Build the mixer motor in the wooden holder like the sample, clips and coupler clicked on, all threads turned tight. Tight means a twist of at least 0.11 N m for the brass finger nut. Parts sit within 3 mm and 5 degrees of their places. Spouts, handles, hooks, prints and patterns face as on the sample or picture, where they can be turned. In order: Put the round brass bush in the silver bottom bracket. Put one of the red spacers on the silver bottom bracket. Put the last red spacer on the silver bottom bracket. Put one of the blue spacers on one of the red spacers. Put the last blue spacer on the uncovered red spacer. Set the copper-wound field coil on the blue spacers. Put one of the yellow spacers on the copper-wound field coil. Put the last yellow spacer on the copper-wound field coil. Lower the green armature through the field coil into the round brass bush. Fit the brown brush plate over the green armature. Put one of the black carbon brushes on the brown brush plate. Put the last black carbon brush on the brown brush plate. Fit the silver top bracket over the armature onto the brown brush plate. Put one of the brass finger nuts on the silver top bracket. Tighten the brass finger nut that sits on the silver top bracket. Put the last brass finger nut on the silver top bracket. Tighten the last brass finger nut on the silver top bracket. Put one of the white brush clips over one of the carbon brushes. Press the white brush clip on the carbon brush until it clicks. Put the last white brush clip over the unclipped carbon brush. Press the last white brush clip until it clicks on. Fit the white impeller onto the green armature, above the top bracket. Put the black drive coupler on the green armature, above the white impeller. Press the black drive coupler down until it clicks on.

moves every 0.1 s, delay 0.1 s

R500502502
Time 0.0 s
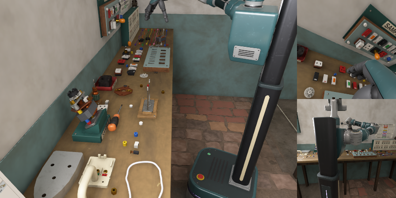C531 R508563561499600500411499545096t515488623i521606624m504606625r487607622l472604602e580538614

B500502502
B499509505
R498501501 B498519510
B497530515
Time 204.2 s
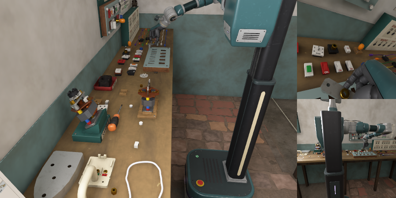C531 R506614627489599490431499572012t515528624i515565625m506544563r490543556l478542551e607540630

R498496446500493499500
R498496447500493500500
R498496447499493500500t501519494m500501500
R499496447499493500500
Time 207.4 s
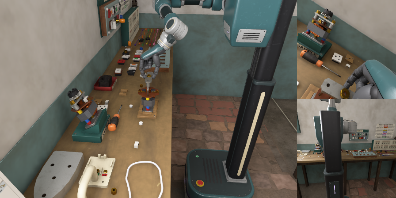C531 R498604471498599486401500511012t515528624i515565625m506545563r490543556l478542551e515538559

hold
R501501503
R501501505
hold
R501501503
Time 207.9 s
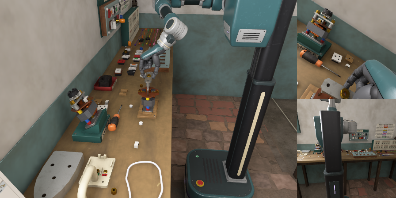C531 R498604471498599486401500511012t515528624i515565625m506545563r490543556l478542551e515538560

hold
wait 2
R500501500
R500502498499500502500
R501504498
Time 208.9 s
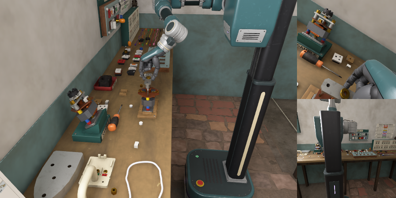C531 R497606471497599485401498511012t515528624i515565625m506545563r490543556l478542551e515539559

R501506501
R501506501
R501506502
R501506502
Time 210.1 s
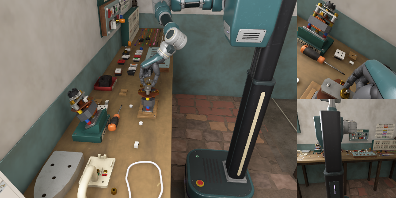C531 R497614471497599485401498511012t515528624i515565625m506545563r490543556l478542551e515544558

R501506501
R501505501
hold
hold
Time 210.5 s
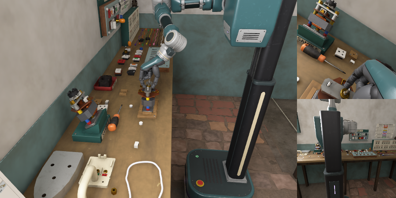C531 R497616471497599485401498511012t515528624i515565625m506545563r490543556l478542551e515545558

Rt501513496i503486496
R501501501t500504499i501496499
Rt500499500i500501500
Rt500499500i499501500
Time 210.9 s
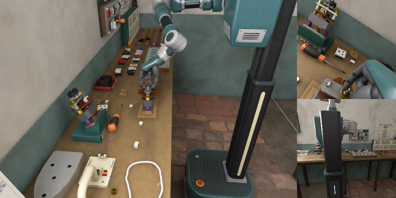C531 R497616471497599485401498511014t514527624i515566625m506545563r490543556l478542551e515545558

Rt500498500i499502500
Rt500498500i500502500
Rt500495500i500505500m500499502r500499502l500499501
Rm500498506r500498504l500499504
Rm500498507r500497505l501498506
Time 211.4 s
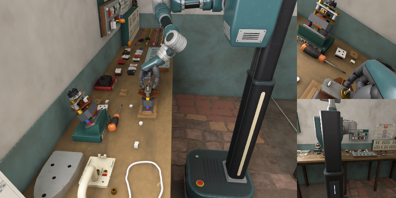C531 R497616470497599485401498511020t514523624i515571625m506545564r490543557l478541551e515545557

R501500501m500499507r500499506l500500504
R501495501i500501500m500500505l500500503
R500489500m500500502r500501503
R494484493501499500500m500500502r500500502l500500502
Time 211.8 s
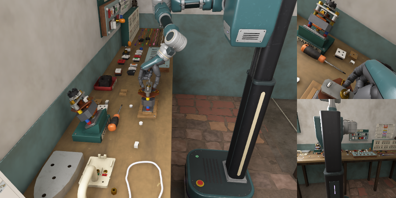C531 R497614470497599485401498511022t514521624i515573625m506543572r490541563l478540557e515544557

R486481481503499499500i500499500r500499503l501499503
R479481470505498499500t501504500i500496500m500501502r500499502l501499502e497499457
R475485465507498499500e500518451
R474495465507498499500i500496500e504532448
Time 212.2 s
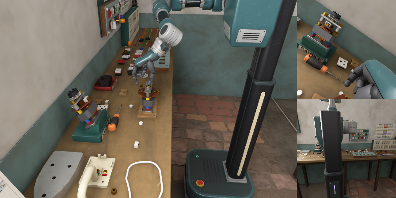C531 R490607461498600491400499509020t515523624i515571625m506543574r490540566l479539560e514541550

R475505467506498499500t500500501i500498500e508536446
R483518477504499500500t501506499i501493498m500500498r500500499l500500499e509530454
R493527491502499500500t500501500i500499500m499500500r499500500l501500500e508522468
R499526499t500505499i500495499r500500499e507516479
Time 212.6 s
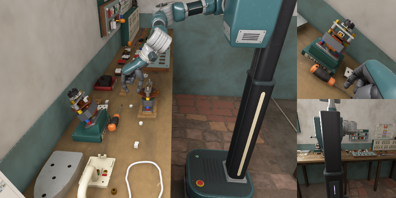C531 R481611448501600499400501507013t515527624i516566624m506544573r490540566l479539559e516554535

R501518502500500501500t499497501i499504501m500500501r500500501l500500501e506511483
R501511502t500502500i500498500r501500500l499500500
Rt500498501i500502501r500500501l500500501
Rl501500500
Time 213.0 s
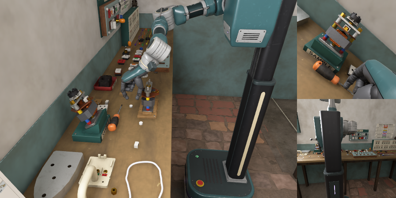C531 R480617449500600500400500506013t515527624i515566625m506544574r490540566l478539560e517558533

Rl501500500
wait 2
B500501500
B500506500
B500513500
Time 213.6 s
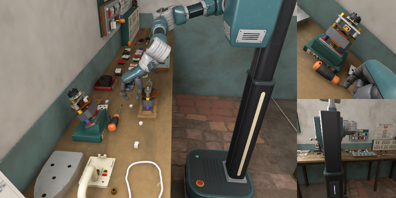C531 R480617448500600499400500506015t515526625i515568626m506544574r490540567l479539560e517559533

B500522500
R502501499 B500530500
B500538500
B500544500
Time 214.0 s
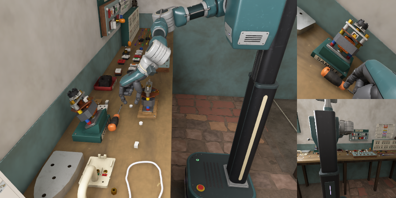C531 R479617438500600499400500506015t515526625i515568626m506544574r490540567l479539560e517559524

B500548499
B500552499
B500556500
B500559500
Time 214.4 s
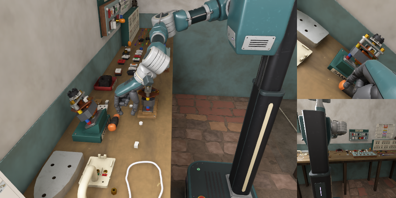C531 R477618417500600499400500507015t515526625i515568626m506544574r490540567l479539560e515559501

B500560500
B500560500
B500558500
B500556500
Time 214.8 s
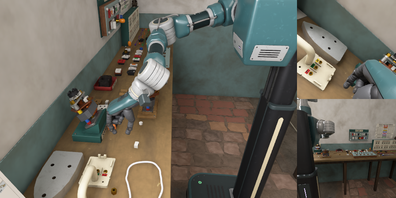C531 R474618391500600499400500507015t515526625i515568626m506544574r490540567l479539560e513559475

B500552500
B500548500
B500542499
B500536499
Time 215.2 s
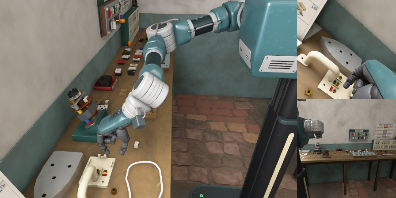C531 R472618369500600500400500507015t515526625i515568626m506544574r490540567l479539560e510559452

B500528500
B500520500
B500512500
hold
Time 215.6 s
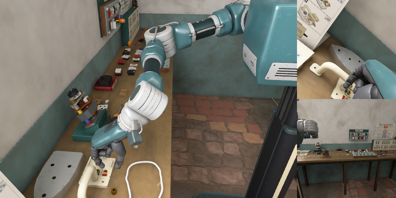C531 R471618358500600500400500507015t515526625i515568626m506544574r490540567l479539560e509559439

hold
R501500501 B500500500
R502504500
R502509499e503512499
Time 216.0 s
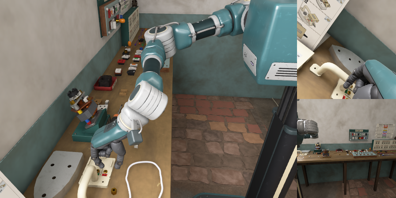C531 R471618358500600499400500507015t515526625i515568626m506544574r490540567l479539560e509559438

R502511499e505517501
R502512501500501500500e505515499
R502512501e504510499
R503513500500501501500
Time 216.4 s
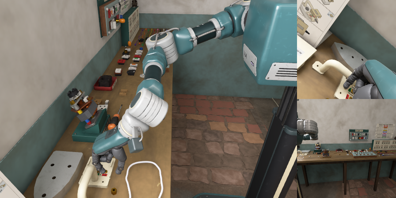C531 R471623358500600500400500507015t515526625i515568626m506544574r490540567l479539560e511564438

R502512500
R502512500
R501512501
R501512501
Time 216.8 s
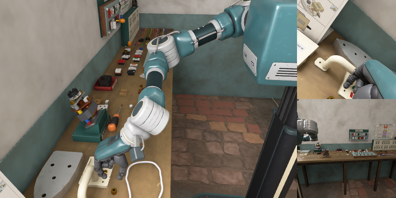C531 R472628358500600500400500508015t515526625i515568626m506544574r490540567l479539560e512567437

R501511500e504510499
R501509500e505512499
R501505500
hold
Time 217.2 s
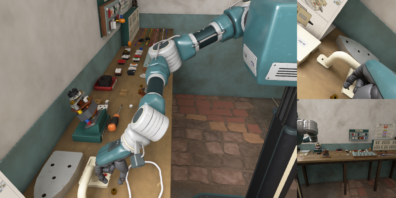C531 R472633358500600500400500508015t515526625i515568626m506544574r490540567l479539560e513571437

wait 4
R501499500
hold
hold
R501506500500501500500
R501512500
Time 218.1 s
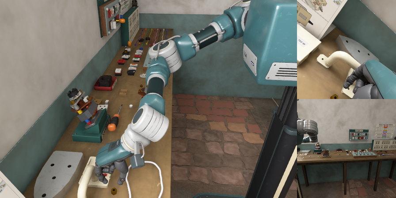C531 R472633358499600499400500508015t515526625i515568626m506544574r490540567l479539560e513571437

R502516501500501500500
R501516501t500504500i500497500
R501515500500501500500t500505499i500496499r500500499
R501511500t500503500i500497500
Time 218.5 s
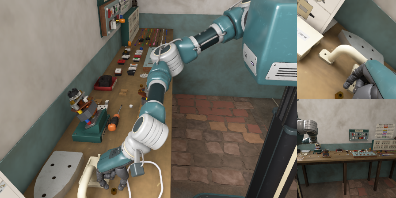C531 R472640358500600500400500510013t515528625i516566626m506544574r490540567l479539560e515574435

R501506500t500504499i500496499
Rt501508498i501493498m500500498r500500498l500500498
Rt500499500i499500500m500500501r500500501l499500500
Ri499503501m500500501r500500501l500500501
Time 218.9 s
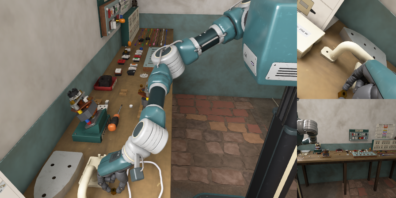C531 R472643358500600500401500510004t516533623i516561624m506544573r490540565l479539559e516575435

Rt500501500i500499500m500500501l500500501
Rt500509498i501492498m500500497r500500497l501500498
Rt501513496i502488496
Rt500499500i500502500m500500501r500500501l500500501
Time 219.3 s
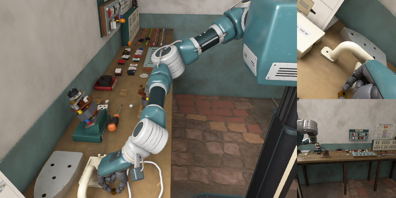C531 R472643358500600500401500510003t515534623i516560625m506544573r490540565l479539559e516575435

Rt500502500i500498500m500500501r500500501l500500501
Rt501507498i501493498m500500498r500501498l500501498
Rt501510497i501489497r500500497
Rm500500497r500500497
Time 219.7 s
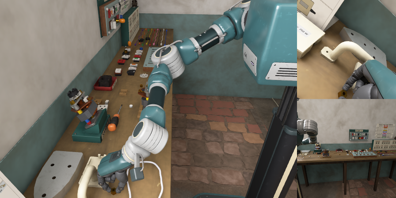C531 R472643358500600500401500510003t515534623i516560625m507544572r490540564l479540557e516575435

Rt501510497i502490497m500500497r500500497l501501498
Rm500500497l501501498
Rm500500497r500500497l500500498
Rm500500497r500500497l500500498
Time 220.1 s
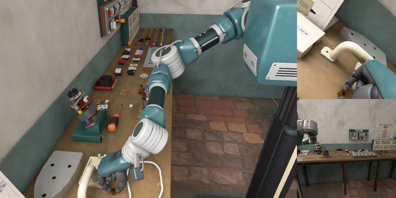C531 R472643358500600500401500510003t515534623i516560625m507544568r490540560l479541555e516575435

R501498500
R501491500m500500497r500501498l500501498
R502481502500499500500
R505470508500494500500
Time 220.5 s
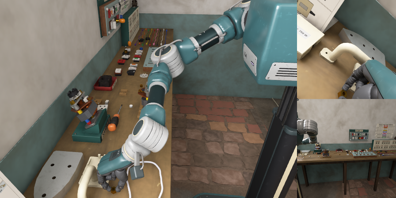C531 R472640358500600500401500510003t515534623i516560625m507544565r491541557l479541552e515574435

R508464516500488500500m500501498r499501499l500500499e487485532
R510467523500484500500e488485541
R511473525500482500500e491485544
R512477526500481500500r500502499e494485544
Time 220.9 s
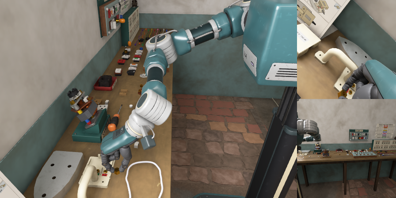C531 R475626365500600499400499492003t515534623i516560625m507545562r490542556l478541551e511568447

R512479525500481500500
R512479525500481499500
R512479525500481499500
R512479525500482500500
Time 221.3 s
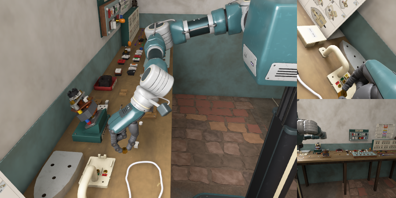C531 R480617376500600499407499464003t515534623i516560625m507545562r490543556l478541551e509561466

R512479525500482500500
R511478525500481500500
R511479525500481499500
R512479525500481499500
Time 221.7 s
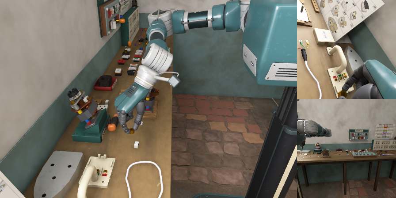C531 R485608387499600499421499439003t515534623i516560625m507545562r490543556l478541551e512553483

R512479524501481500500
R511480522501483500500t502510497
R509483519500485500500
R507488513500489499500
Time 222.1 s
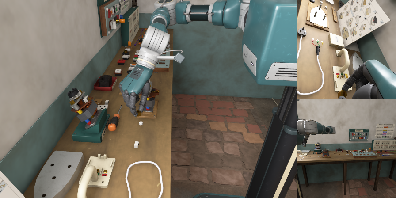C531 R490599398499600500439499421003t516534623i516560625m507545562r490543556l478541551e517544497

R504493508500493499500
R502496503
hold
hold
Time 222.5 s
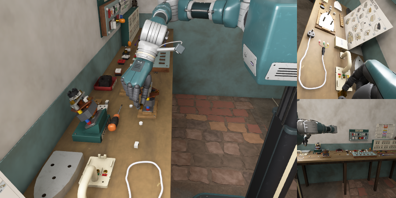C531 R491596401500600499447499415003t516534623i516560625m507545562r490543556l478541551e520541503

hold
hold
hold
R501501498
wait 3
B500498500
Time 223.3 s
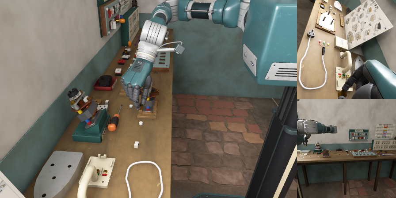C531 R491596401500600499446499416003t516534623i516560625m507545562r490543556l478541551e520541502

B500491500
B500482500
B500472501
B500464501
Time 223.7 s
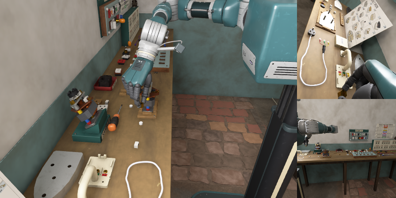C531 R492596405500600499447500416003t516534623i516560625m507545562r490543556l478541551e521541506

B500457501
B501452501
B501449501
R501500499 B501447501
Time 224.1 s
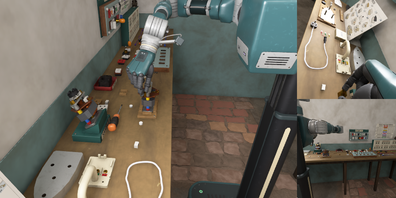C531 R493596425500600499447499415003t516534623i516560625m507545562r490543556l478541551e522541523

B500448501
B500450501
B500454501
B500460501
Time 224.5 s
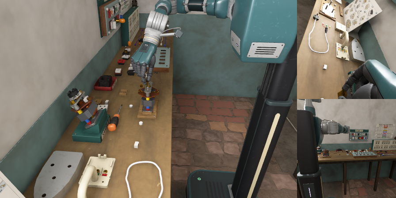C531 R496596447500600499447499415003t516534623i516560625m507545562r490543556l478541551e524541545

B500467501
B500475501
B500484500
B500493500
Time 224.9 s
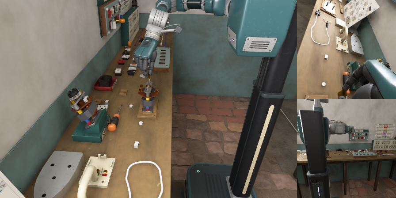C531 R497596460500600499447499415003t516534623i516560625m507545562r490543556l478541551e525541560

hold
hold
hold
hold
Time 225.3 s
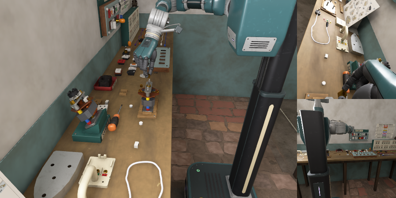C531 R497596460500600499447500415003t516534623i516560625m507545562r490543556l478541551e525541561

hold
hold
hold
hold
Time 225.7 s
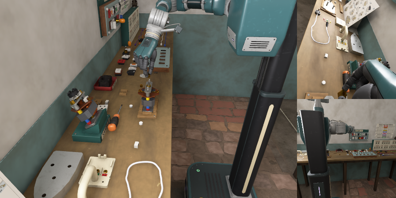C531 R497596461500600499447499415003t516534623i516560625m507545562r490543556l478541551e525541562

R501503499
R501506500
R500507500
R500507500
R500508499
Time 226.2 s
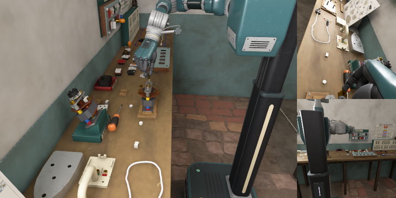C531 R497598461500600499447500415003t516534623i516560625m507545562r490543556l478541551e525543562

R501509499
R501508499
R501508500
R500508500501501501500
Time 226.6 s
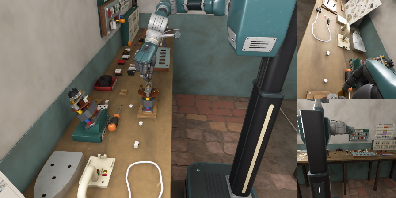C531 R497602461500600499447500415003t516534623i516560625m507545562r490543556l478541551e525545562

R501508499
R501507498500500500500
R501506499
R501504499
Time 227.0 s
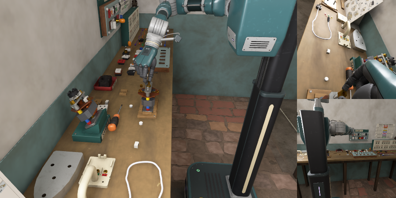C531 R496605461500600500447500415003t516534623i516560625m507545562r490543556l478541551e525547562

hold
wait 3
R501499499
hold
hold
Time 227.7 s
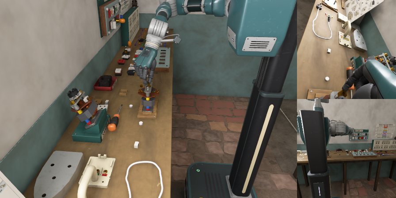C531 R496606461500600500447500415003t516534623i516560625m507545562r490543556l478541551e525547562

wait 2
R501499499499500501500
R501501499498500501500
R501504499
R501505499
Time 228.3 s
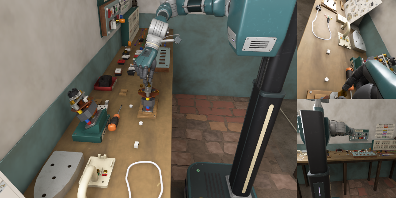C531 R496607461499600498447498415003t516534623i516560625m507545562r490543556l478541551e526548562

R501505499500500501500
R501506499
R501506499
R501506499
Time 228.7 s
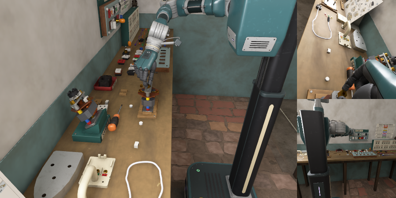C531 R496609461498600498447497415003t516534623i516560625m507545562r490543556l478541551e526550563

R501505499
R501505499
hold
hold
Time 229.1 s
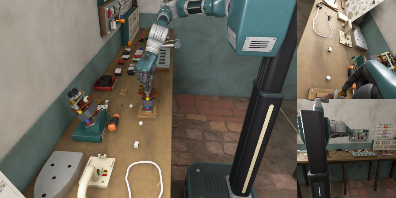C531 R496612461498600498447497415003t516534623i516560625m507545562r490543556l478541551e527551562

hold
hold
R502500498500520499500e501517496
R501500498500540499500
R501500499499550499500t503510497
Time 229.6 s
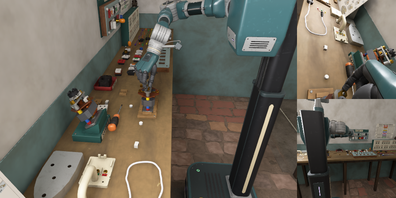C531 R497612461499600498432498427003t515534623i516560625m507545562r490543556l478541551e527554562

R500500499499554499500
R500500498500556499500
R501500498500557499500e480509449
R501500498500557499500e476487447
